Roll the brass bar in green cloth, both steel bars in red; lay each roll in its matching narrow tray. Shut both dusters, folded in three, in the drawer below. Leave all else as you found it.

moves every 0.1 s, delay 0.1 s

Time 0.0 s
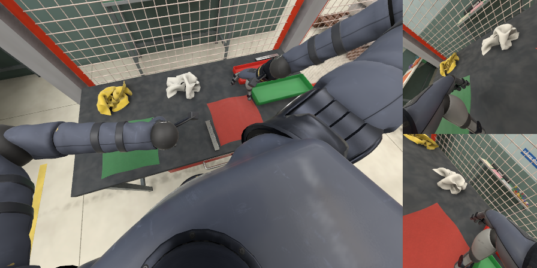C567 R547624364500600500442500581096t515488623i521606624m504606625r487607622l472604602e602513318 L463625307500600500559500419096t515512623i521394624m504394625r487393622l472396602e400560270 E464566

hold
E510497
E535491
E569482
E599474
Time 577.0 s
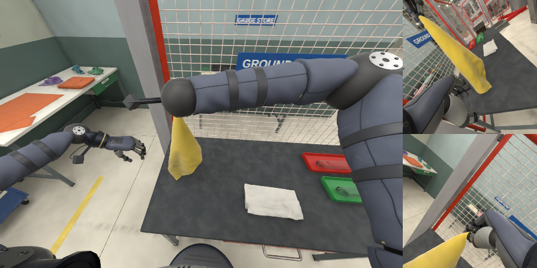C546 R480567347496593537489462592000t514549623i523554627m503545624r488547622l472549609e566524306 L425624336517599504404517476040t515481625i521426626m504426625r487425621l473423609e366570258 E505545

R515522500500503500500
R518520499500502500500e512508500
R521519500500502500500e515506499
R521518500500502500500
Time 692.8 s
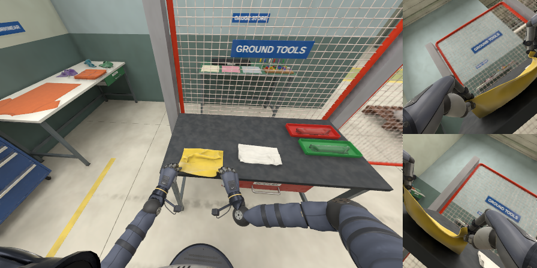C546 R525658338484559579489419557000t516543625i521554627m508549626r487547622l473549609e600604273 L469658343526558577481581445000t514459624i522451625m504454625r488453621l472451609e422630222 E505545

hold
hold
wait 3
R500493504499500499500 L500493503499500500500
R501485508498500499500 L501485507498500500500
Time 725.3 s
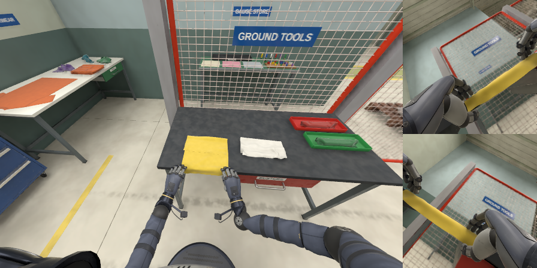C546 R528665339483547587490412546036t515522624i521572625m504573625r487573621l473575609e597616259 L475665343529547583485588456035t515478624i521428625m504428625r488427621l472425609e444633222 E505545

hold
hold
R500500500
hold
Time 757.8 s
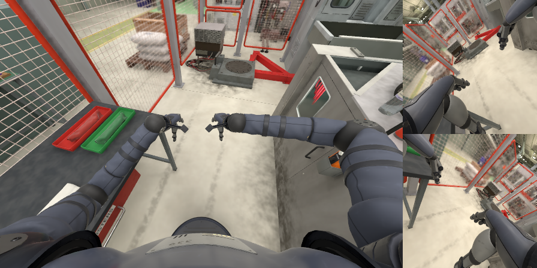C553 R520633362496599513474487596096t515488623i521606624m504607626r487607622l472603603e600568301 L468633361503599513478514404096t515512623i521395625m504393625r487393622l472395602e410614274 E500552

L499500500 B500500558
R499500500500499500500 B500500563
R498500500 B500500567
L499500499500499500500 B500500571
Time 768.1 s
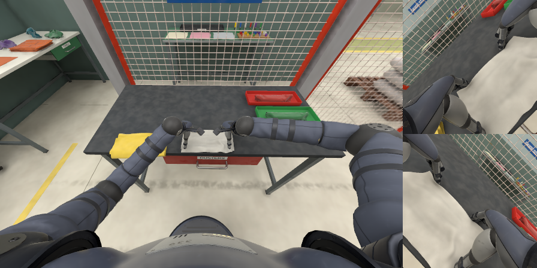C553 R530639353501600498479502598096t515488623i521606624m504607625r487607622l472603603e607568297 L481639352500600498479498402096t515512623i521395624m504393625r487393622l472395602e420617277 E500552

R500501490e502498499 L500501488
R500501491 L500501488
R500500491 L500501489m501503500
R500500491 L500501489
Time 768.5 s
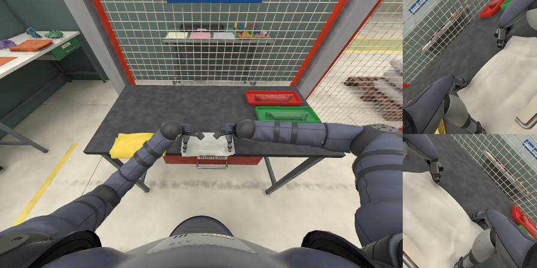C553 R530639349501600498479502598096t515488623i521606624m504606625r487607622l472603603e608568296 L481639348500600498479498402096t515512623i521395624m504394626r487393622l472395602e419618275 E500552

R500501492 L500501490
R500501494 L500501493
L500501496m500501500
Rm500499501
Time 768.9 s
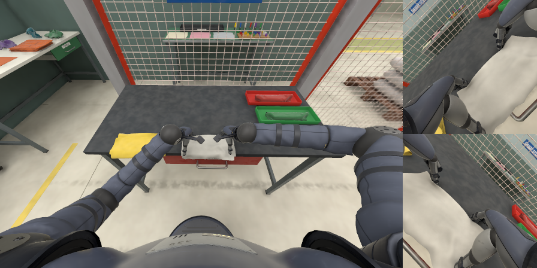C553 R530639345501600498479502598096t515488623i521606624m504606625r487607622l472603603e609568295 L481639344500600498479498402096t515512623i521395624m504395625r487393622l472395602e418619272 E500552

Lm500501500
hold
R500501500
Lm499501501
hold
R500498501500500500500 L500498501500499500500m499500501
R500492503m500499500 L500492503501499500500
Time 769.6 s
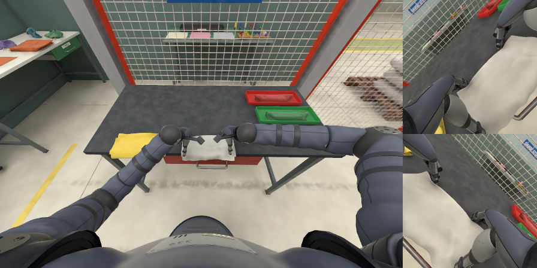C553 R530639345501600498479502598096t515488623i521606624m504606626r487607622l472603603e609568295 L481639343500600498479498402096t515512623i521395624m504395626r487393622l472395602e418619272 E500552

R500484505502500501500m500500499 L500484505503500499500m500499500
R500479504505499501500m500501499 L499479504505501499500
R500477502507499501500 L497477503506502499500
R500476502507498502500m500501500e508490495 L495476503507502498500
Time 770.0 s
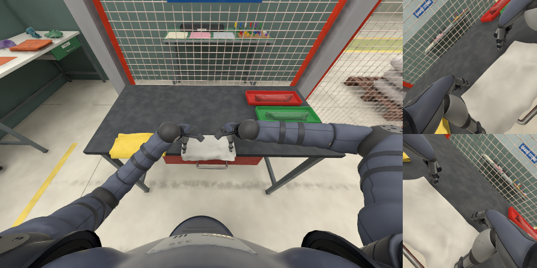C553 R530633346500600502478498598096t515488623i521606624m504605625r487607622l472603603e610566294 L481633345501600502479502402096t515512623i521395624m504394626r487393622l472395602e418618273 E500552

R500479502507498502500e507492495 L495479502507502498500
R500484500506499501500e507495495 L495484501506501499500
R500489500504499501500 L496489501504501499500
R500495500
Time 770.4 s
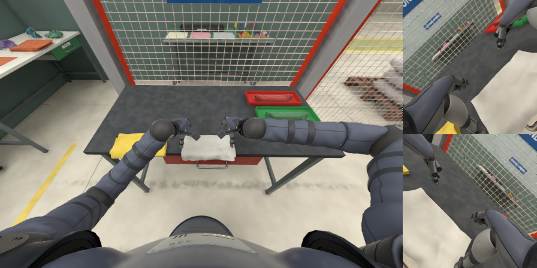C553 R530624348497599512476488596096t515488623i521606624m504606625r487607622l472603603e613563292 L479624346503599512476512404096t515512623i521395624m504394626r487393622l472395602e415617274 E500552

R500499500 L500499500
hold
hold
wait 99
R499500492502501501500t500514501i500492501m500491500r500492500l500493504 L498499500501502500500t500492502i500508501m500508500r500508500l500506503
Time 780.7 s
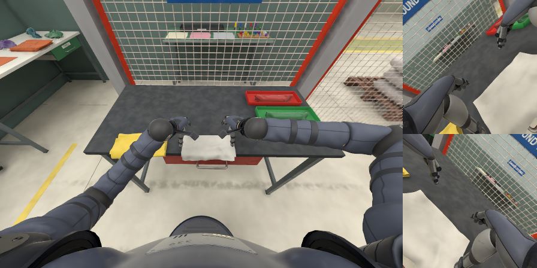C553 R530623348497599513476486596096t515488623i521606624m504606625r487607622l472603603e614563292 L479623346504599513476514404096t515512623i521395624m504394626r487393622l472395602e414616273 E500552

R498500483505501501500t500518501i500488501m500488500r500488500l500490505 L497498500503505499500t500488502i500512501m500512500r500512500l500509505
R497501476507501501500t500516501i500485501m500488500r500489500l500490505 L496498501504508499500t500489501i500511500r500511500
R496501473508501502500t500513500i500488500m500488500r500489500l500489503 L495498501504510498500t500489500m500511500r500511500l500506503
R496501472508501502500t500514500i500488500m500488500r500489500l500489502e503512492 L493498501504510498500t500491500i500507499m500511500r500511500l500509503
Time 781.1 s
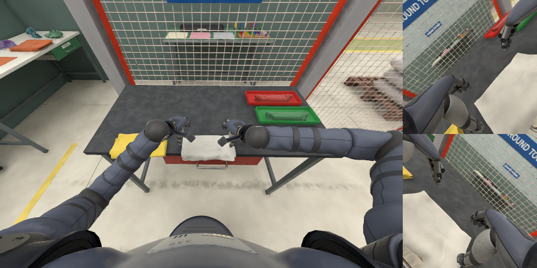C553 R529623340495598521478478595074t515505624i521592625m504594625r488595622l472593608e616568288 L478622347506598517467518407079t515501625i521408626m504405626r487405622l472404606e409615271 E500552

R495501473508502501500i500488500m500488500r500489500l500488501e500512496 L493499501504510498500t500490500i500512500m500511500r500511500l500511502
R494501474508502501500t500504500i500490500m500488500r500488500l500496500 L494499501504510498500t500489499i500513500m500512499r500511500l500510501
R494502474508501502500t500502500i500495500m500495500r500495500l500497500 L493500502504511498500t500490500i500512500m500511500r500511500l500512500
R493504473509502502500t500501500i500497500m500495500r500495500l500498500 L492500502504511497500t500490500i500505500m500506500r500505500l500506500
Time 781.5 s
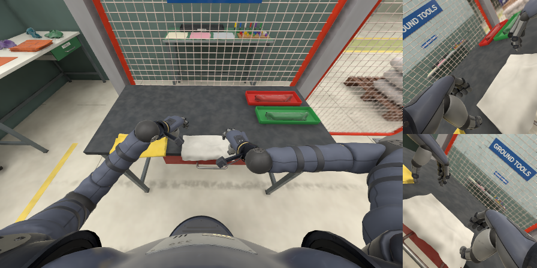C553 R527623328493594534481465592048t515516624i521578625m504579625r488581622l473581610e615574285 L475622347512597522453525415054t515488624i521420625m504419625r488419622l472416609e401612268 E500552

R492508473509503502500t500506500i500496500m500499500r500497500 L492500501504511496500t500497500i500504500m500504500r500505500l500505500
R492511474509502501500t500501500i500499500m500498500e487526499 L492501501505512496500t500497500
R491513475508502501500t500507499i500496499m500498499 L491501502505512496500i500502500m500502500
R491514479508502502500t500498500i500501500m500499500 L490501502504512496500t500491499i500506499m500504499
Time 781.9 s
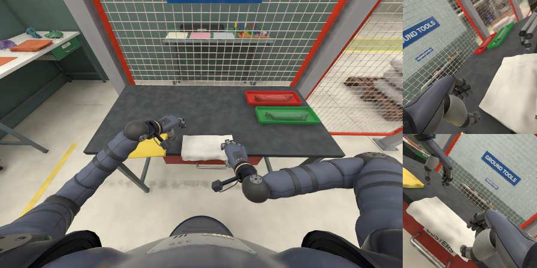C553 R524626318492589545484454587042t515519624i521575625m504577625r488578622l473579610e612583285 L472622348520595525442532425043t515483624i521425625m504425625r488425622l472422609e394609265 E500552

R492515483509502501500 L491500502504512496500t500498500i500502500m500501500
R492516487508503501500 L492500502504512495500i500499500
R491518492507503501500 L491501502504512495500
R491521495506502501500 L490502503504512495500t500502500m500499500
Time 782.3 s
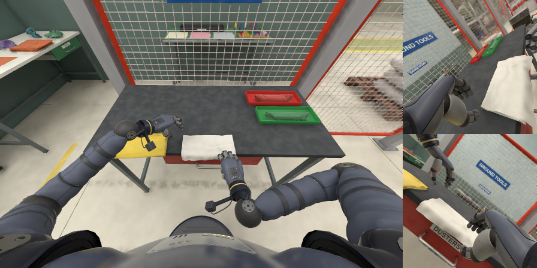C553 R520633311492581558489442581043t515518624i521576625m504576625r488577622l473579610e603598282 L468622349532591527431542441038t515479624i521427625m504426625r488425622l472423609e384600263 E500552

R491523496506502501500 L491502504503512495500
R493524496506502500500e487521487 L492503504503512495500
R494524497506502500500 L492503503503512495500
R495523498504502501500 L492503503503512495500
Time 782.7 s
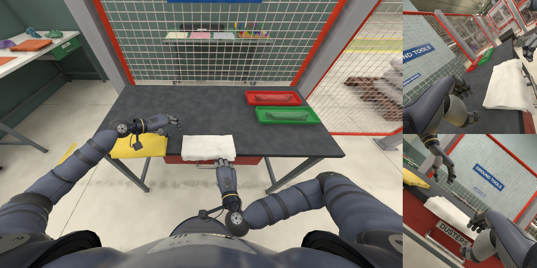C553 R516642309494576565492435576044t515517624i521576625m504576625r488577622l473579610e599604278 L465622351542587525425549455040t515481624i521426625m504426625r488425622l472423609e384599263 E500552

R495522499503501501500 L493503504503512494500
R497521502503501500500 L493503504502512494500
R498520502502501500500 L494503504502512495500
R499515502501501500500 L495502503502510496500
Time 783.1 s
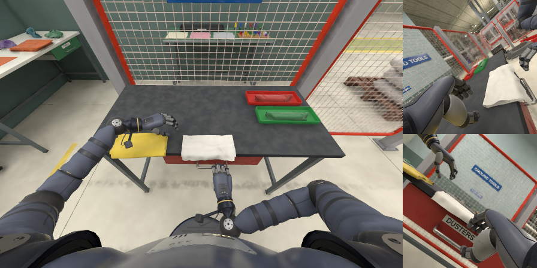C553 R514653309495572570494430571044t515517624i521576625m504576625r488577622l473579610e593611274 L462624352555581519423558473040t515481624i521426625m504426625r488425622l472423609e390604267 E500552

R499511502e494502501 L497501502501507497500
R499506501501500500500 L498500501
L499500501500501499500
hold
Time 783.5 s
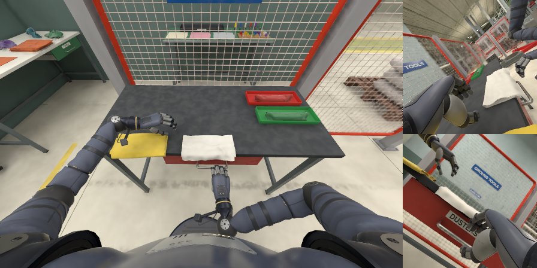C553 R514657310495571571495429570044t515517624i521576625m504576625r488577622l473579610e591612274 L460624353560579515424562481040t515481624i521426625m504426625r488425622l472423609e392604269 E500552

hold
hold
hold
R499502503501501500500t500503500i500498500m500499500r500496500l500496500
R497505506502501500500t501514498i500493499m500496499
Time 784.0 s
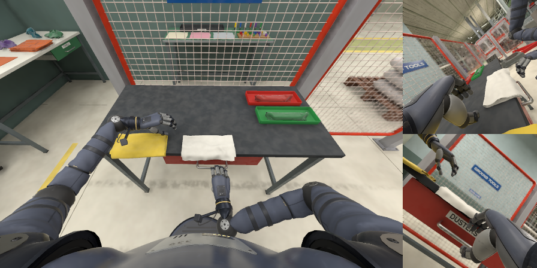C553 R514657310495570571495429570044t515517624i521576625m504576625r488577622l473578610e591612274 L460624353560579515424562481040t515481624i521426625m504426625r488425622l472423609e392604269 E500552

R496507508503502500500t500504500i500498500m500499500
R496508510503502500500t501515497i500492498m500495499
R496508510504502500500t500495501i500501500m500499500
R496508510504502501500
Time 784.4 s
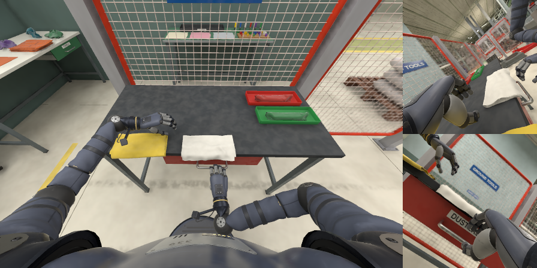C553 R512660314497567574497426567027t516529623i521570624m504573625r488573622l473575610e587614274 L460624353560579515424562481040t515481624i521426625m504426625r488425622l472423609e392604269 E500552

R497509510502502501500t499492502m500500501
R498509510501502500500i500501501m500500501
R499509511
R499509511
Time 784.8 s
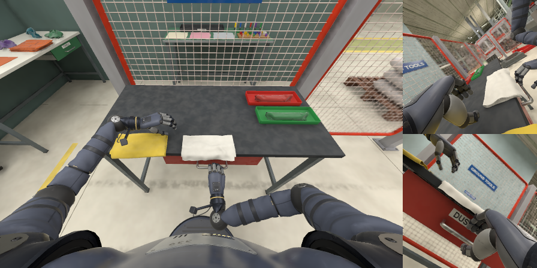C553 R511664319499564576499424564036t515521625i521572625m504572625r488573622l473575610e583616274 L460624353560579515424562481040t515481624i521426625m504426625r488425622l472423609e392604269 E500552

R499509511e493500505
R499508510500501500500
R499507508
R500506505
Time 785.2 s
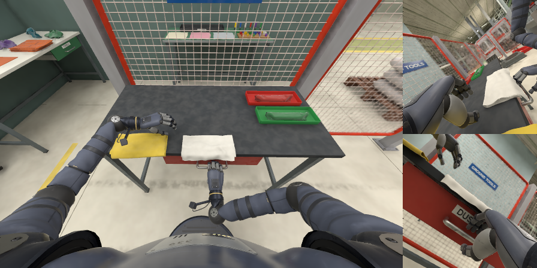C553 R511668323500564577500423564036t515521625i521572626m504572625r488573622l473575610e581616276 L460624353560579515424562481040t515481624i521426625m504426625r488425622l472423609e392604269 E500552

R500503503
hold
hold
hold
Rt500506500i500494500m500495500r500494500l500496500
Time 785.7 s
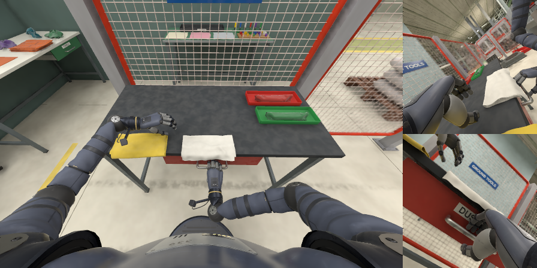C553 R511669325500564576500424564036t515521625i521572626m504572625r488573622l473575610e580616276 L460624353560579515424562481040t515481624i521426625m504426625r488425622l472423609e392604269 E500552

hold
Rt500506500i500494500m500495500r500494500
Rt500505500i500494500m500494500r500494500l500495500
Rt500505500i500494500m500495500r500494500
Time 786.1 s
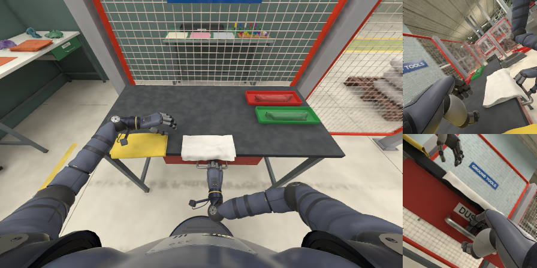C553 R511669325500564576500424564023t515528625i521565626m504566626r488566622l473570610e580616276 L460624353560579515424562481040t515481624i521426625m504426625r488425622l472423609e392604269 E500552

Rt500505500i500494500m500494500r500494500l500495500
Rt500505500i500494500m500494500r500494500l500494500
Rt500505500i500494500m500494500r500494500l500494500
Rt500505500i500493500m500494500r500494500l500494500
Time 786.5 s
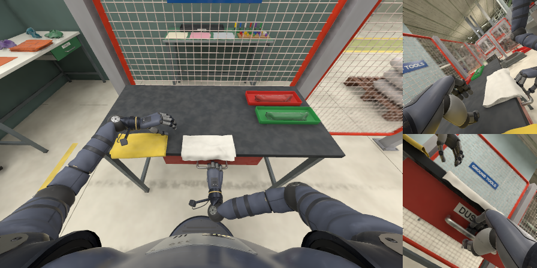C553 R511669325500564576500424564011t515533625i521559626m504560626r488560622l472564610e580616276 L460624353560579515424562481040t515481624i521426625m504426625r488425622l472423609e392604269 E500552

Rt500505500i500493500m500494500r500494500l500494500
Rt500505500m500494500r500494499l500494500
Rt500506500i500498499m500495500r500499499l500494500
Rt500507498i499491497m500498499r500498499l500491499
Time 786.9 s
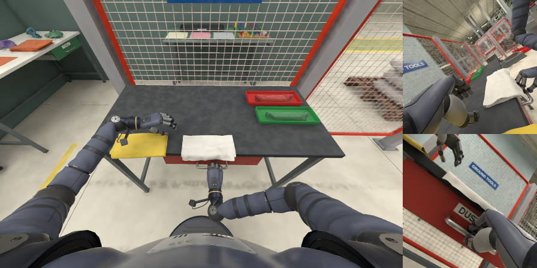C553 R511669325500564577500423564001t515537625i521555627m504553626r487554622l472557610e580616276 L460624353560579515424562481040t515481624i521426625m504426625r488425622l472423609e392604269 E500552

Rt502520491i498484494m500497497r501497499l501498499
Rt504533483i498478490m500494495r501496498l501497499
Rt505537480i498479490m500493496r501496498l502497499
Ri499479490l501497499
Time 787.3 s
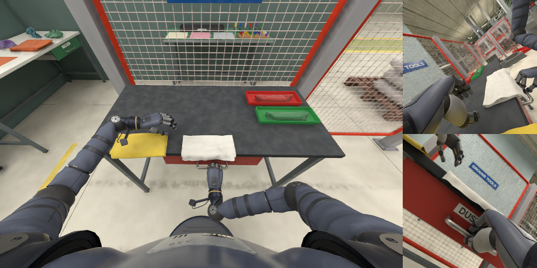C553 R511669325500564576500424564000t515540624i521551626m504549623r488553621l472556610e580616276 L461624353560579515424562481040t515481624i521426625m504426625r488425622l472423609e392604269 E500552

R501500497t504534483 L501500499
Rt504533483i497480491l501495498
hold
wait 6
R500499495
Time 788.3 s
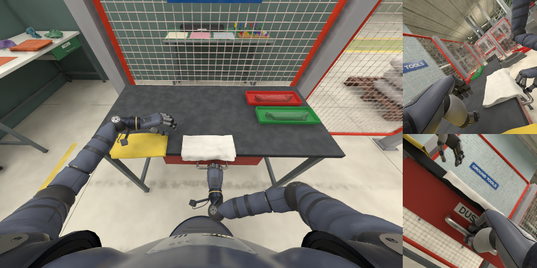C553 R511669325500564576499424564000t516540624i522552626m503548623r488552621l472556610e580616276 L461625353560579515424562481040t515481624i521426625m504426625r488425622l472423609e392604269 E500552

R500499492499501501500i497478490m501496498r500498499l502495499 L500499499
R500499489498500501500
R500499487498500500500
R500499487
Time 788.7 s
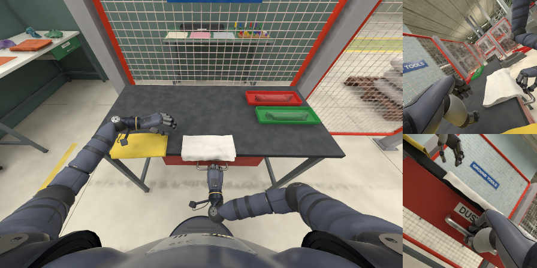C553 R511669323500566575499425566000t516540624i521552626m504549624r488553621l473556610e581616275 L461624353560579515424562481040t515481624i521426625m504426625r488425622l472423609e392604269 E500552

R500499490499501501500
R500499494
hold
hold
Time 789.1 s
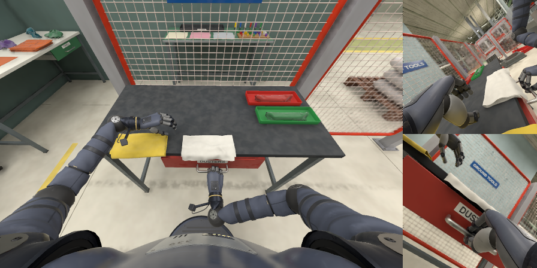C553 R511669320501567574500426567000t516540624i521552626m504548624r488553621l473556610e581617274 L461624353560579515424562481040t515481624i521426625m504426625r488425622l472423609e392604269 E500552

R500499496498500501500
R500499494497500501500
R500499491496500501500
R501499490495500500500
